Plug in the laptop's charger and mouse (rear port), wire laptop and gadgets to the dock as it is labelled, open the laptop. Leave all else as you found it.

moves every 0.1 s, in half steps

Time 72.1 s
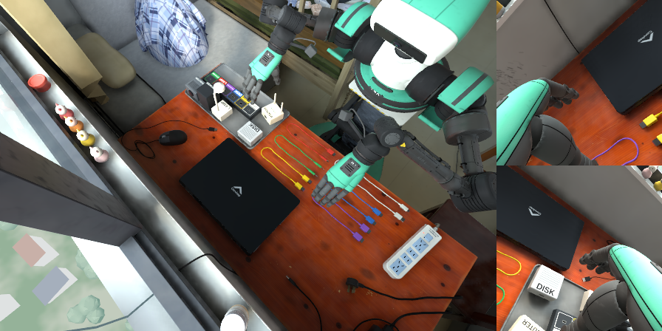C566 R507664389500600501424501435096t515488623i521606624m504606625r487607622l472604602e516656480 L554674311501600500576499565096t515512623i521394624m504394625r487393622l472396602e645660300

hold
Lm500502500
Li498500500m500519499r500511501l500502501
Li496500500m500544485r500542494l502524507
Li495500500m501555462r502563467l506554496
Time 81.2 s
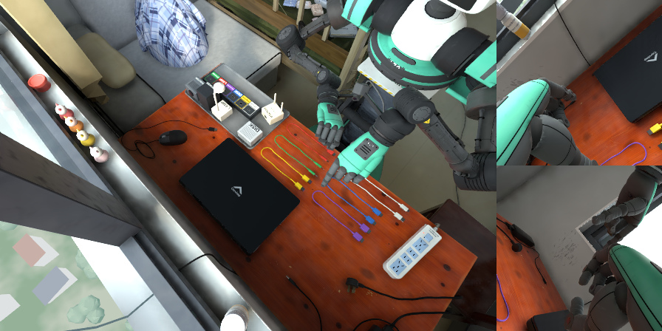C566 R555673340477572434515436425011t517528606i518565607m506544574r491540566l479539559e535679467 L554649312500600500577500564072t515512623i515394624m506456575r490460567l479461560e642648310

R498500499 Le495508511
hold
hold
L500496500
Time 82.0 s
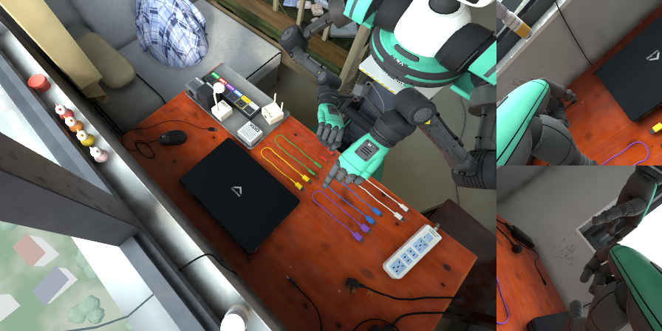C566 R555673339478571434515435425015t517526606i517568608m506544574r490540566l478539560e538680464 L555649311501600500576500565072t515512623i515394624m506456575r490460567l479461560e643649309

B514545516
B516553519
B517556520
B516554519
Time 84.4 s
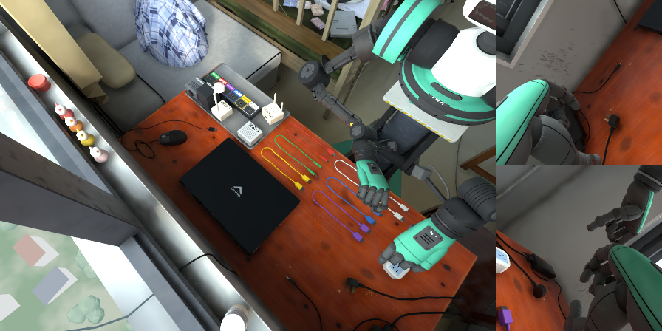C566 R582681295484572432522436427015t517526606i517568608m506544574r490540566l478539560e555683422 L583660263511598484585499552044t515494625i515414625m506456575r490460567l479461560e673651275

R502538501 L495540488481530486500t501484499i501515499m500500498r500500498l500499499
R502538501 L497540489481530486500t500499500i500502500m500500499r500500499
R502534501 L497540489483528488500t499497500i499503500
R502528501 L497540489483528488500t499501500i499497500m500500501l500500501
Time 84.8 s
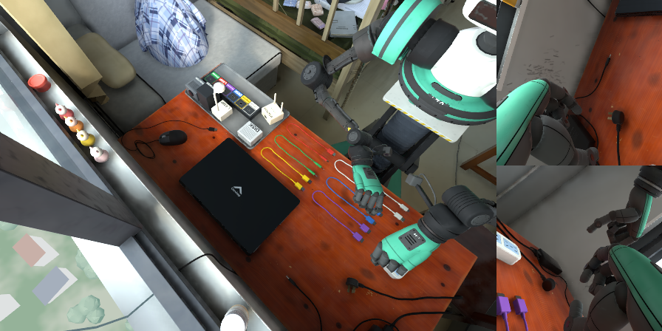C566 R582689295484572432522436427015t517526606i517568608m506544574r490540566l478539560e558686424 L583668260516594469594495533035t515488625i515420625m506456574r490460566l479460559e676652275

R502522501 L495540488483528486500
R500518500 L495540488483528486500
R502518501501500498500 L497540489483528486500
R502512501 L497540489483530486500
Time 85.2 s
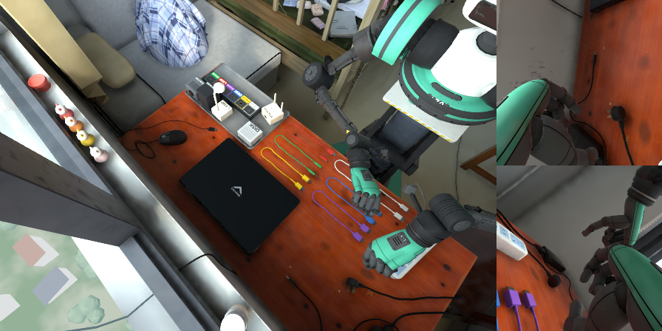C566 R582693295484572432522435427015t517526606i517568608m506544574r490540566l478539560e560687425 L582676257517588456598489517033t515486625i515420625m506456574r490460566l478461560e677654275

L497540489483530486500
L497542489483528486500
R500498500 L497542489483528486500
L497540489483528486500
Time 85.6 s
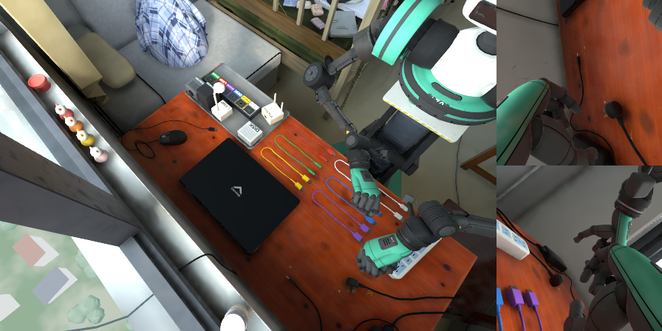C566 R583694295484572432521436427015t517526606i517568608m506544574r490540566l478539560e560688425 L581685254515579441598478495033t515486625i515420625m506456574r490460566l478461560e679656275

L500540487483528488500
L500540487483530488500
L499540489483528486500
L499532491487522490500
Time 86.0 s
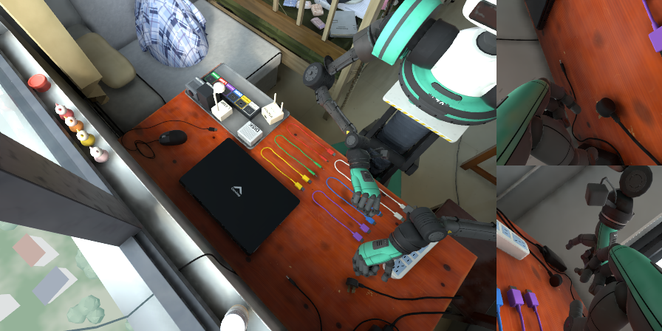C566 R583694295484572432521436427015t517526606i517568608m506544574r490540566l478539560e560688425 L581694251508570429592468478033t515486625i515420625m506456574r490460566l478461560e681657276

L498524493490516493500
L499512496495510496500
hold
L502498501500500500500
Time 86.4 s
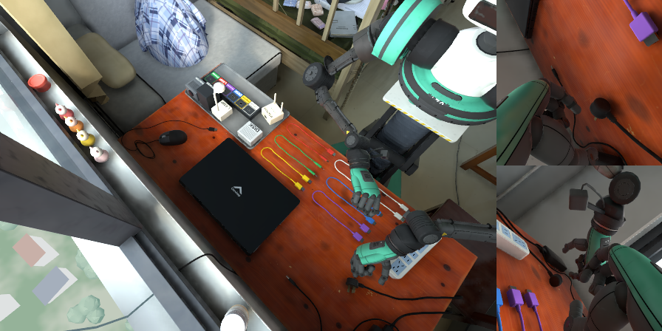C566 R583694295484572432521436427015t517526606i517568608m506544574r490540566l478539560e560688425 L580697249505567426589463473033t515486625i515420625m506456574r490460566l478461560e681657276

hold
L498500499
L492508500e492496500
L486520498
L478530495501498498500
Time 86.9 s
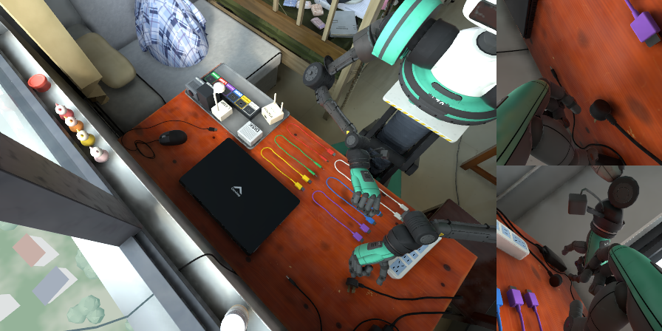C566 R583694295484572432521436427015t517526606i517568608m506544574r490540566l478539560e560688425 L579699249505567426589463473033t515486625i515420625m506456574r490460566l478461560e680657276

L474538496503498499500
L477542493
L487542490
L495536490
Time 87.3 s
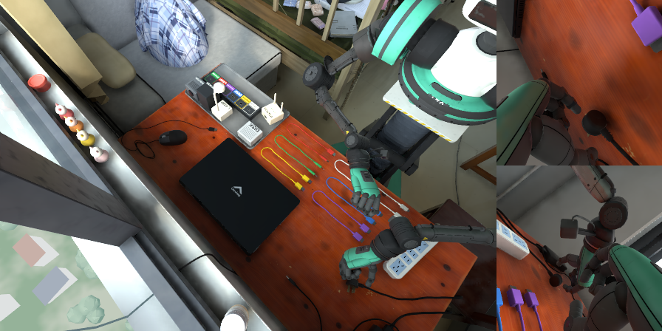C566 R582694295484572432521436427015t517526606i517568608m506544574r490540566l478539560e560688425 L574707247506567426589463474033t515486625i515420625m506456574r490460566l478461560e675660278

L500526492
L501514496
hold
hold
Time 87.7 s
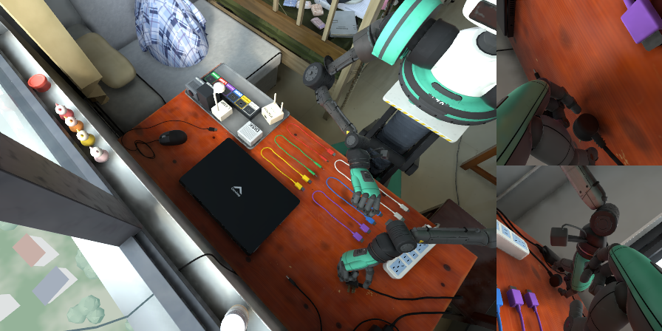C566 R583694295484572432521436427015t517526606i517568608m506544574r490540566l478539560e560688425 L574711246506567426589463473033t515486625i515420625m506456574r490460566l478461560e674662278

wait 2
L503502499t500497500i500503500
L502504501t500495500i500505500
L502504501t500495500i500505500
Lt500495500i500505500
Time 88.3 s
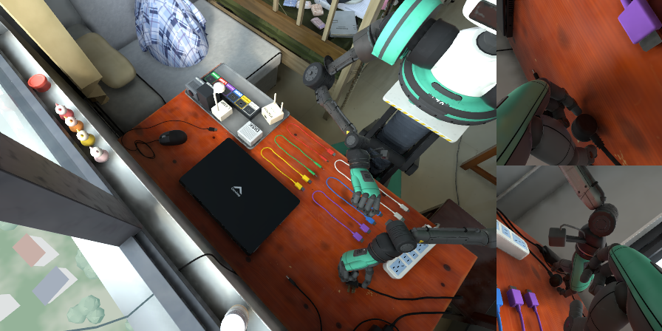C566 R583694295484572432521436427015t517526606i517568608m506544574r490540566l478539560e560688425 L575712246506567426589463473029t515483625i515423625m506456574r490460566l478461560e675662279

L500500500t500496500i500505500
Lt500496500i500505500
L500498500502502501500t500496500i500505500
Lt500495500i500505500
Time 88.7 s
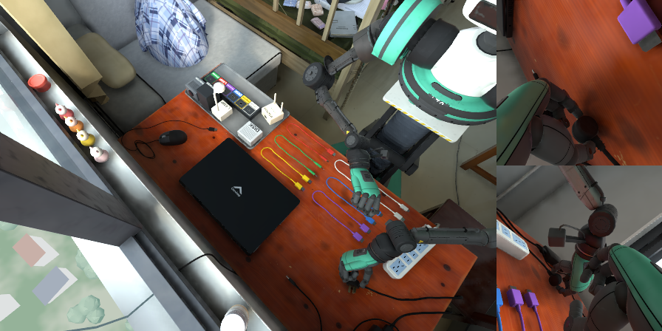C566 R583694295484572432521436427015t517526606i517568608m506544574r490540566l478539560e560688425 L574712246506568427589463473020t515478625i515429625m506456574r490460566l478461560e675662279

L500498500500500500500t500495500i500505500
Lt500499500i500501500
Lt501489497i502512497m500500498r500500499l500500499
Lt502477493i503523493m500500497r500500497l501500497
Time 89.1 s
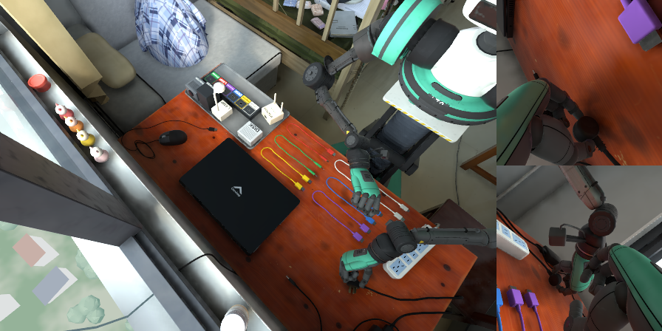C566 R583694295484572432521436427015t517526606i517568608m506544574r490540566l478539560e560688425 L574712246506568427589463473017t515476625i515431626m506456574r490460566l478461560e675662279

Lt502479494i503521494m500500498r500500498l501500498
Lt500494499i500506499m500500501r500500501l500500501
Lt500502500i500498500m500500502
Lt500503500i500497500m500500502
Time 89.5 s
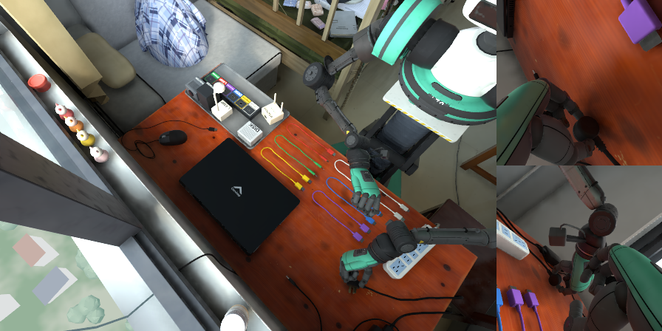C566 R583694295484572432521436427015t517526606i517568608m506544574r490540566l478539560e560688425 L574712246505568427589463473017t515476624i515431626m506456573r490460565l478461559e675662279

Lt500503500i500497500
Lt500503500i500497500
Lt500506500i500494500
Lt500507500i500493500
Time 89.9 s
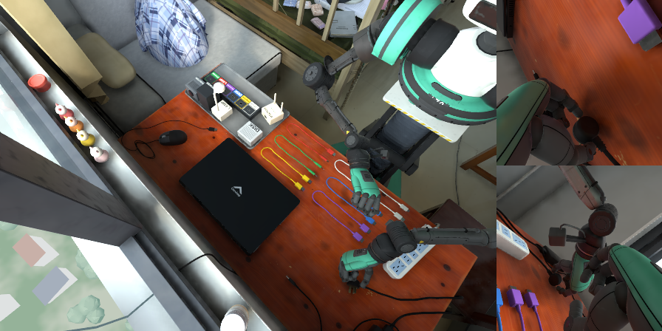C566 R583694295484572432521436427015t517526606i517568608m506544574r490540566l478539560e560688425 L574712246506568427589463473025t515481624i516425626m506456574r490460566l478461560e675662279

Lt500505500
Lt500502500
hold
Li499500500
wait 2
L501500498t500495500i500506500
L499502497
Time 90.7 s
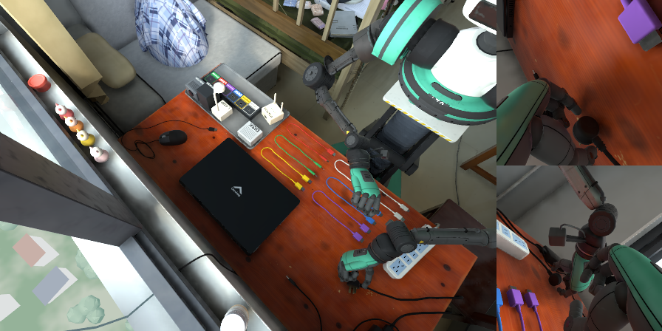C566 R583694295484572432521436427015t517526606i517568608m506544574r490540566l478539560e560688425 L574712246506568427589463473030t515484624i515422626m506456574r490460566l478461560e675662279

L497502495t500495500i500506500
L497502497t500496500i500506500
L497502497t500496500i500506500
L497502497t500496500i500506500
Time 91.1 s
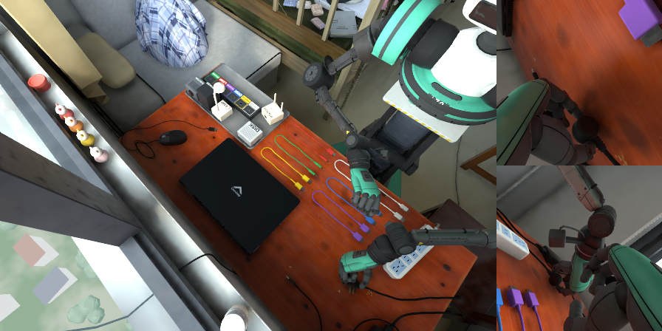C566 R583694295484572432521436427015t517526606i517568608m506544574r490540566l478539560e560688425 L574713245506568427589463473020t515479625i515430626m506456574r490460566l478461560e674662279

Lt500499500i500502500
Lt501487497i502512496m500500499r500500499l501500499
Lt503476493i504523492m500500497r500500497l501500497
Lt503468489i505530488
